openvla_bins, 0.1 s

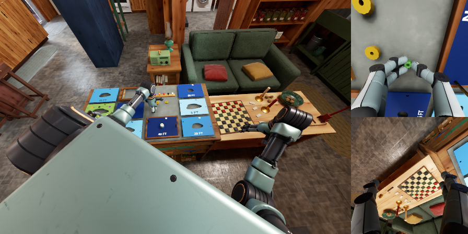R 427 100 621, 8 41 91, -85 -45 28, 126, tips 0 -75 146, 12 74 147, -12 74 147. L -163 -55 895, 0 53 85, 7 85 -53, 6, tips 0 11 145, 12 -12 146, -12 -11 146. Base. Head 32 58. Camera 757, 0 -53 -85

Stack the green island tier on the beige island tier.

128 128 128 128 128 128 255 128 128 128 128 128 128 128 128 128 128 126 124 128 128 128 0 128 128 128 128 128 128 128 128 128 128 128 128 128 128
